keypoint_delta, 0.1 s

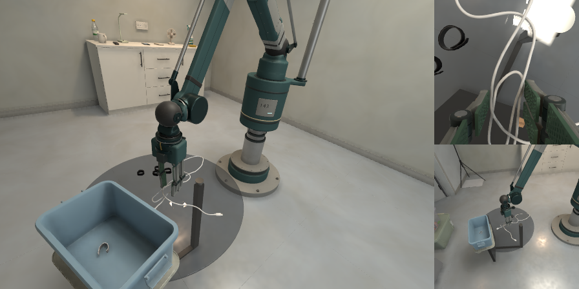R -130 558 598, 0 100 0, 92 0 -40, 50. Camera 582, 5 51 86, 99 -10 0

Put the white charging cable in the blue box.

R501504500504500498495500502
